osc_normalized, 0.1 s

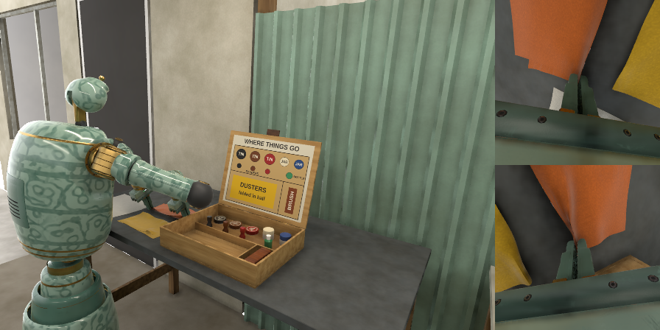R 442 -203 23, 38 3 -92, 92 8 38, 4. L 404 34 20, 38 4 -92, -92 -8 -38, 3. Base. Camera -424 -1270 599, 74 63 -23, 65 -76 4

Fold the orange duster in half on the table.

[-0.003, -0.002, 0.003, 0.000, 0.000, 0.000, 1.00, -0.003, 0.000, -0.002, 0.000, 0.000, 0.000, 1.00, 0.000, 0.000, 0.000]
